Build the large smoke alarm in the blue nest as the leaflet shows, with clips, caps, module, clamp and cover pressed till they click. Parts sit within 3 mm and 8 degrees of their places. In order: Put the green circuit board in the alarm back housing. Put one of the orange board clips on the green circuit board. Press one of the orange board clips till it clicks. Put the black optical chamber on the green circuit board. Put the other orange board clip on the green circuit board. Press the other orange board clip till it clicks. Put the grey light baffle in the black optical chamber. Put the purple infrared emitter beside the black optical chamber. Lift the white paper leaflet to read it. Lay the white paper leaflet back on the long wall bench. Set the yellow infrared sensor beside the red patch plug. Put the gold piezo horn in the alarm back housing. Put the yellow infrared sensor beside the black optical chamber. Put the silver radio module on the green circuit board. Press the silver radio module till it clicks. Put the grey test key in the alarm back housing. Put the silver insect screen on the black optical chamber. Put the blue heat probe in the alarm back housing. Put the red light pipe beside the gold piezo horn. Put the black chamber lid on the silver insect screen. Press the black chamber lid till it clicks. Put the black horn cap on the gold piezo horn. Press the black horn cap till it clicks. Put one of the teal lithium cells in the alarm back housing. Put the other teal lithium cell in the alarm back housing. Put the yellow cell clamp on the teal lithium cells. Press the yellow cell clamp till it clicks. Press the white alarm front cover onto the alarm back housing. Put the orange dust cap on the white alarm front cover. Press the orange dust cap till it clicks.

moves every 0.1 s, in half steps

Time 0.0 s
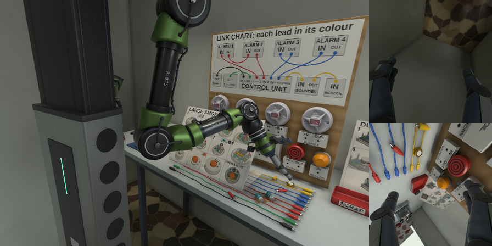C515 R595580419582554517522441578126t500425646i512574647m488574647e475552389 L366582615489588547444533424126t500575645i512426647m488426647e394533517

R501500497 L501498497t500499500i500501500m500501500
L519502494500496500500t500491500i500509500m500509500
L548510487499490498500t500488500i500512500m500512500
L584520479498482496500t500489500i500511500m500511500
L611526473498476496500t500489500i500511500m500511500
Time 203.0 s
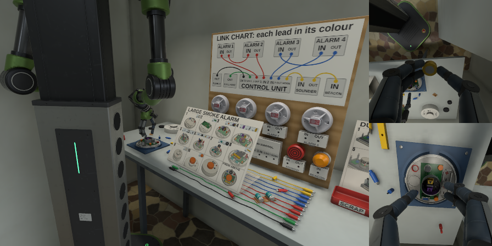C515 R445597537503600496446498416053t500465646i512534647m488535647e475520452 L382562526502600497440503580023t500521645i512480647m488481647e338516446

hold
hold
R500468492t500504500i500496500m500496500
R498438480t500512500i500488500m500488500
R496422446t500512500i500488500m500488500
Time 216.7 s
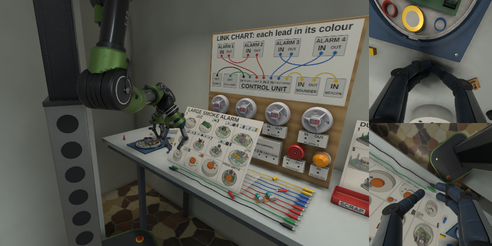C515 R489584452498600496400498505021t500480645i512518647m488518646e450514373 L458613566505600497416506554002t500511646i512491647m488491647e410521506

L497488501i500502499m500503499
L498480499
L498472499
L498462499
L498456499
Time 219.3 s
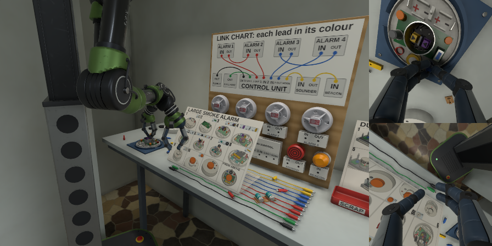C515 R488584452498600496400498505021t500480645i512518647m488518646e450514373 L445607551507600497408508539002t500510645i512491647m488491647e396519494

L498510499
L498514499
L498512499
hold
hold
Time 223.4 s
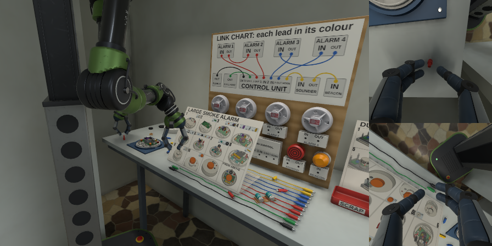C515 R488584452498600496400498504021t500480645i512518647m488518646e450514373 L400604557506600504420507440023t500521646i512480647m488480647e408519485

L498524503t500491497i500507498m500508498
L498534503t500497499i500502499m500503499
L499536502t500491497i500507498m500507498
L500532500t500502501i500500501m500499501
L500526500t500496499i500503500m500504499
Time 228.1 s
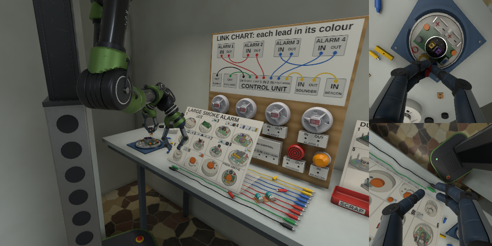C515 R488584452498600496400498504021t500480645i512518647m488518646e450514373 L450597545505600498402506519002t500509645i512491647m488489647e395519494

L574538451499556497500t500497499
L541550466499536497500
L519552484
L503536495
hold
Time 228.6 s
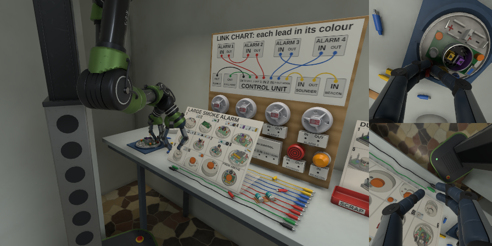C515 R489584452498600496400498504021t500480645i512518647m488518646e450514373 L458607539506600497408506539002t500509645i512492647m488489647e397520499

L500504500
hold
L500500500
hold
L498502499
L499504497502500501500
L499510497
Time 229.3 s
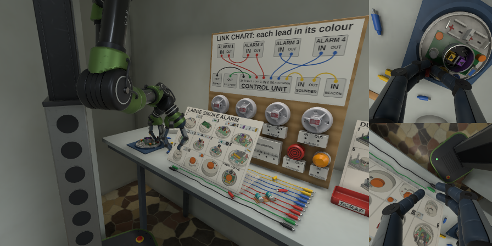C515 R488584452498600496400498505021t500480645i512518647m488518646e450514373 L458607539506600497408507539002t500509645i512492647m488489647e397520499

L501512498
L500510500
hold
hold
Lt500498499i500501500
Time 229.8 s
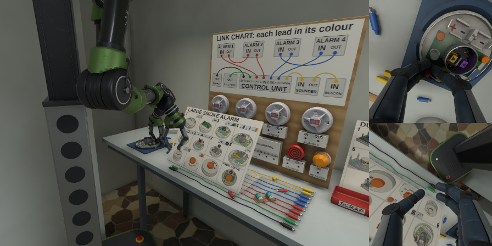C515 R488584451498600496400498505021t500480645i512518647m488518646e450514373 L458609539506600498408506539002t500509646i512492646m488489647e398520500

Lt500499500m500501500
Lt500501500i500499500m500499500
Lt500502500i500498500m500497500
Lt500503500i500496500m500496500
Lt500504500i500495501m500496500
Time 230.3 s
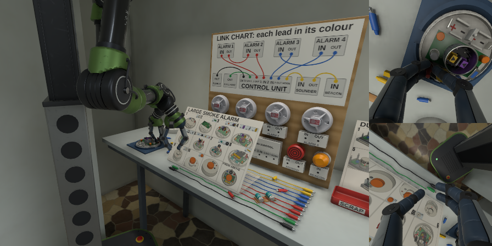C515 R488584452498600496400498505021t500480645i512518647m488518646e450514373 L458609539506600498408506539005t500512646i512491646m488487647e398520500

Li500494501m500496500
Lt500503500i500494501m500499500
Lt500504500i500494501
Li500498501
L497498501
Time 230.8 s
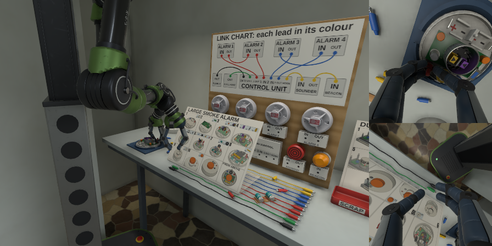C515 R489584452498600496400498505021t500480645i512518647m488518646e450514373 L458609539506600498408506539011t500513645i512485647m488485647e398520500

L497490501t500504501i500501500
L497480501
L497470501
L500462500
L500460500t500499500
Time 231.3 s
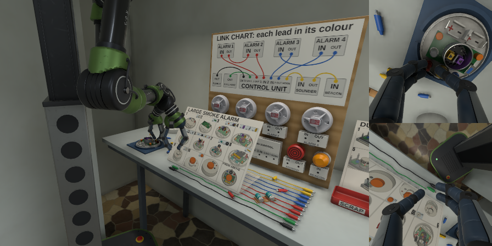C515 R488584452498600496400498504021t500480645i512518647m488518646e450514373 L458605539506600498408506539015t500517646i512486647m488485647e397520499

L500460500m500501500
L498472499
hold
hold
hold
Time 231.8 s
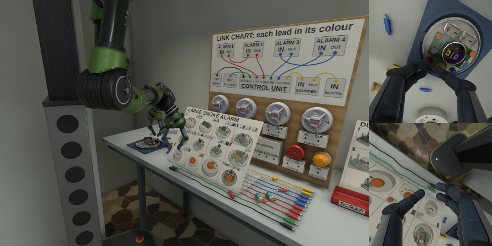C515 R488584452498600496400498505021t500480645i512518647m488518646e450514373 L458599539506600498408506539013t500516645i512486647m488486647e395520498

L499480521500508500500t500504500i500496500m500496500
L498462546500518500500t500512500i500487500m500487500
L498462585502536501500t500520500i500479500m500479500
L497478615501550503500t500521500i500479500m500479500
L495494641502560504500
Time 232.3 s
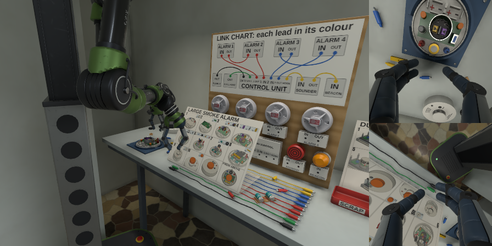C515 R488584452498600496400498505021t500480645i512518647m488518646e450514373 L457594554504600496419506559052t500536646i512466647m488466647e398520498

L494502657503566502500
L494504666503570502500
L493506668504572500500
L493504668506572501500i500499500
L494504666507572500500
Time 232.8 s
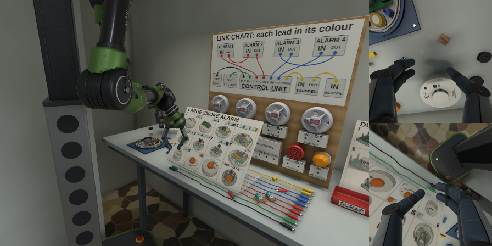C515 R489584452498600496400498505021t500480645i512518647m488518646e450514373 L456595590501600495460505592061t500540645i512462647m488461647e411521507

L495504667507572500500
L495506665505572499500
L495510660505568499500
L495518649505564499500
L496538616505550499500
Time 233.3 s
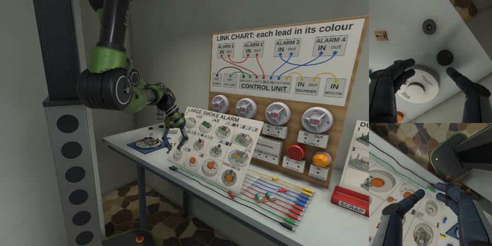C515 R489584452498600496400498505021t500480645i512518647m488518646e450514373 L455598625499600497511503599062t500540645i512461647m488461647e420516531

L497554580504534498500
L497546540503518499500
L500524516
hold
hold
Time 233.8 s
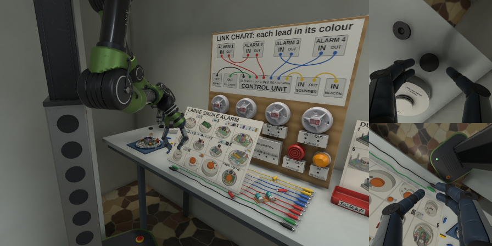C515 R488584452498600496400498505021t500480645i512518647m488518646e450514372 L454605633499600498522502598062t500540645i512461647m488461647e424511544

L500498496501500498500
hold
hold
L499510497t500496500i500503500m500503500
L500522496t500495499i500504499m500504499
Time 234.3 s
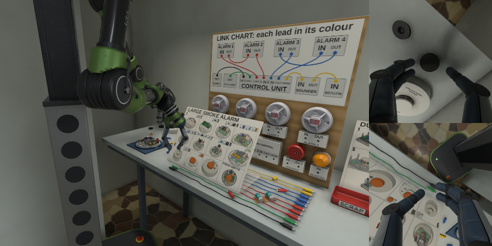C515 R488584452498600496400498504021t500480645i512518647m488518646e450514373 L455606633500600498522502598059t500539645i512462647m488462647e424511544

L500530496t500497500i500503500m500503500
L500532496t500494499i500505499m500505499
L499530497t500500501i500500501m500500501
L501526498m500499500
L499516497m500498500
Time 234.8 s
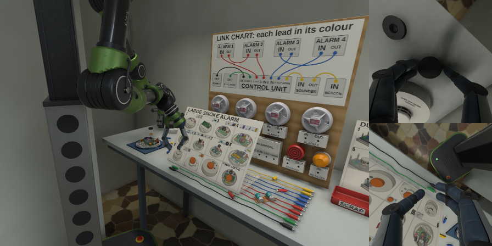C515 R488584452498600496400498505021t500480645i512518647m488518646e450514373 L455613633500600498522502598054t500536646i512464647m488465647e426507550

Lt500501500
hold
hold
hold
Lt500496500i500505499m500504500
Lt500495500i500506499m500505500
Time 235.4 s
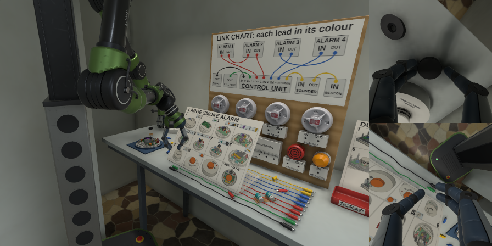C515 R488584452498600496400498505021t500480645i512518647m488518646e450514373 L455614633500600499522501598053t500536645i512466647m488466646e426507551

hold
Lt500495500i500505500m500505500
Lt500495500i500504500m500505500
Lt500495500i500504500m500505500
Lt500498500i500501500m500501500
Lt500495499i500503500m500502500
hold
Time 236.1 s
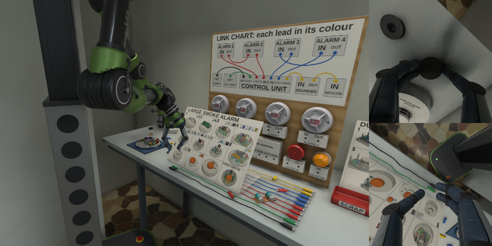C515 R488584452498600496400498505021t500480645i512518647m488518646e450514373 L455614633500600499522501598044t500532646i512471647m488471647e426507551

L499496495m500503499
L499490495t500495499i500504499
L499480497m500504499
L498470499
L498460499
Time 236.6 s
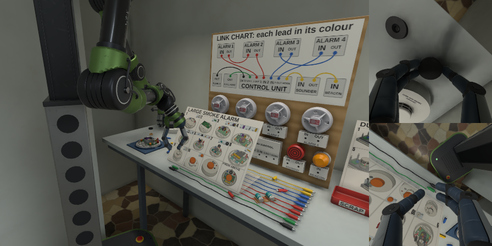C515 R488584452498600495400498505021t500480645i512518647m488518646e450514373 L455610633500600498522502598043t500531645i512471647m488471646e425509548

L498454496
L499464497
hold
hold
hold
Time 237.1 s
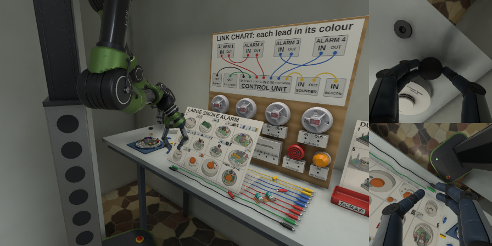C515 R488584452498600496400498504021t500480645i512518647m488518646e450514373 L455605632500600498522502598043t500531645i512471647m488471646e423511543

L493490473500498500500
L488480446500496500500
L481472414501494503500
L478468396501492503500
L477466374501490503500
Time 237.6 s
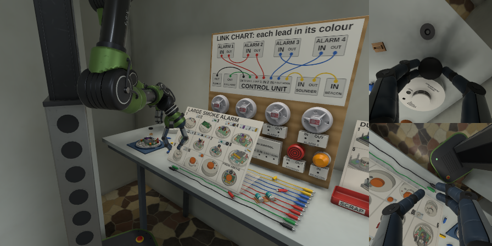C515 R488584452498600495400498505021t500480645i512518647m488518646e450514372 L452601618499600499518502598043t500531645i512471647m488471646e418517528

L477466358501486503500
L482470347502484504500
L485478342501482503500
L492486339501482503500
L497494337501478503500
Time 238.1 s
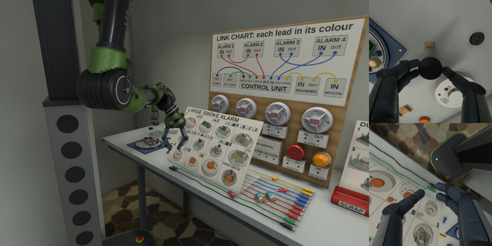C515 R489584452498600496400498505021t500480645i512518647m488518646e450514373 L449595584497600500506500600043t500531645i512471647m488471646e405521499

L500500337501476503500
L500502339500472500500
L495502345498468499500
L487502355498466496500
L478508373498466496500
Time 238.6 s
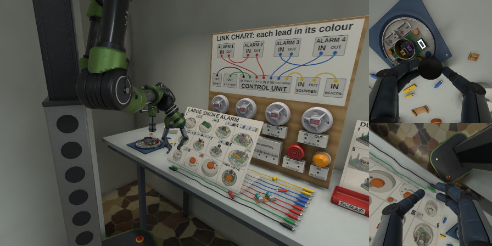C515 R488584452498600496400498504021t500480645i512518647m488518646e450514373 L449595550497600500483500599043t500531645i512471647m488471646e385516488

L472518395496472495500
L475526425496480495500
L480532451498486496500
L490524473
L496512488498496499500
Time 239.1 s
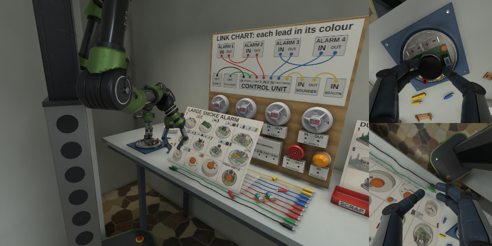C515 R488584452498600496400498505021t500480645i512518647m488518646e450514373 L445601537500600499471501596043t500531645i512471647m488471646e375514491

hold
hold
hold
L500502500
L500506500
L500510500
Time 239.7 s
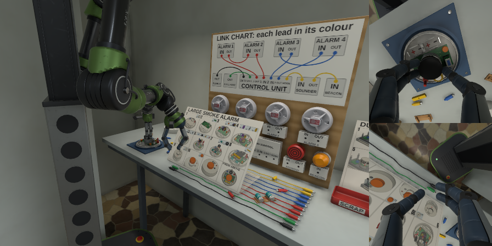C515 R488584452498600496400498505021t500480645i512518647m488518646e450514373 L444601536500600498470502596043t500531645i512471647m488471646e375514491

L500510500
L500508500
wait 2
L500500500
hold
Lt500497500m500502500
Lt500499500i500501500m500501500
Lt500501500i500499500m500499500
Lt500502500i500498500m500498500
Lt500503500i500496500m500496500
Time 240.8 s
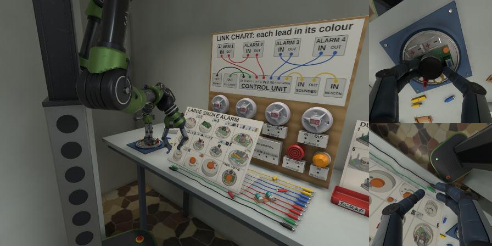C515 R488584452498600496400498505021t500480645i512518647m488518646e450514373 L444603536500600498471502596047t500533646i512469647m488469647e376514492

Lt500503500
Li500496500m500497500
Lm500498500
L500496500
L500484500
L499472497m500499500
L504472481
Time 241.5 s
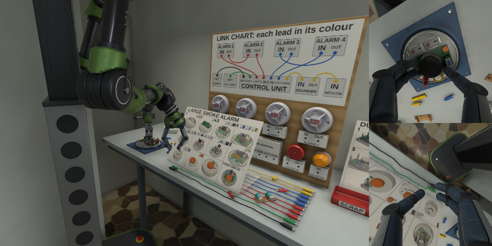C515 R488584452498600496400498505021t500480645i512518647m488518646e450514373 L445601536500600498470502596052t500536646i512466647m488466647e375514491

L510482464498502499500
L514494450
L514500450
L509502466
hold
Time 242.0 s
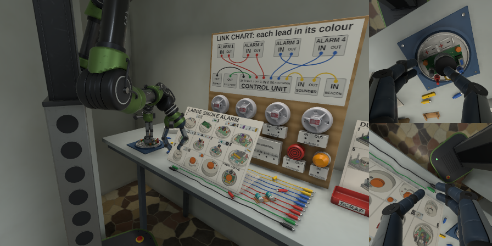C515 R488584452498600496400498505021t500480645i512518647m488518646e450514373 L447598528501600498471502596052t500536646i512466647m488466646e372513498

hold
L500500500498500499500
L500500500
hold
hold
L498504499
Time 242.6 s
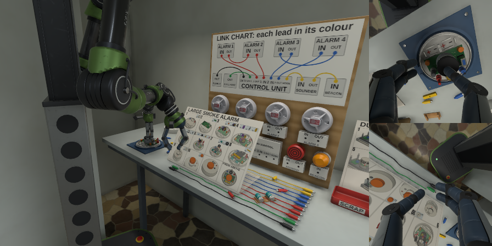C515 R488584452498600496400498505021t500480645i512518647m488518646e450514373 L447599527501600497471503596052t500536646i512466647m488466646e372513498

L498508499
L498512499
L500516500
L500518500
L500520500
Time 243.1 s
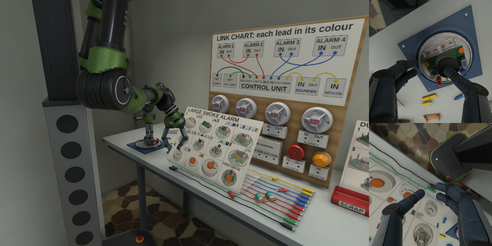C515 R488584451498600496400498504021t500480645i512518647m488518646e450514373 L447600527501600498471502596052t500535645i512466647m488466646e373513499

L500522500
L500524500
L500524500t500502502
L500520500
L501506498
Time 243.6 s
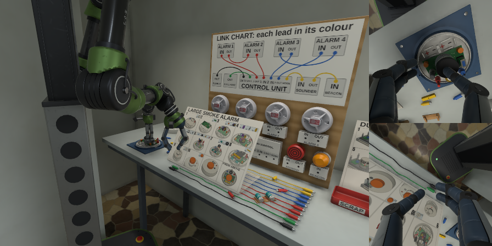C515 R488584451498600496400498504021t500480645i512518647m488518646e450514373 L447601528500600500471500596051t500534644i512466647m488466646e373514499

L499488497t500503503
L499470497t500503502
L501456498
L501462498t500500499
Lt500499499
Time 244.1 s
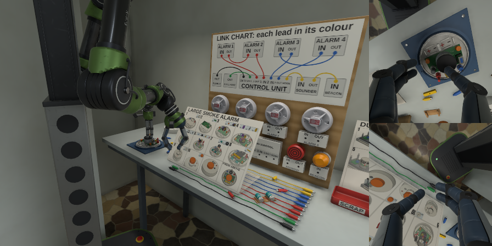C515 R489584452498600496400498505021t500480645i512518647m488518646e450514373 L447595527501600497471503596054t500537646i512466647m488466646e371513498

hold
L498498499
hold
L501500505500498500500t500497500i500503500m500503500
L506502529501490503500t500494499i500504500m500504500
